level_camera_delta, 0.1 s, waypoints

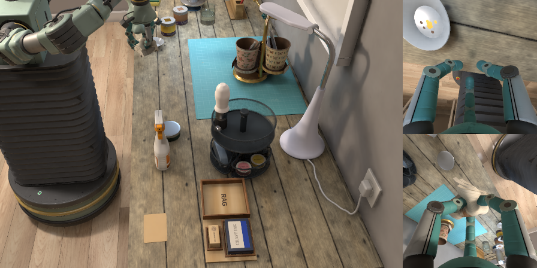R -191 738 1216, 0 100 0, -50 0 87, 19, tips 0 -13 145, 18 11 145, -16 11 145. L -272 1009 1628, 0 100 0, 73 0 -69, 30, tips 0 23 147, 20 -12 147, -21 -12 147. Base. Camera 1065, 0 69 72, 100 0 0

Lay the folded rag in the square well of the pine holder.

R499499502499500500486t500514492i484491492m517489491 L499500502500500499499i500500500m500500500 B502495500
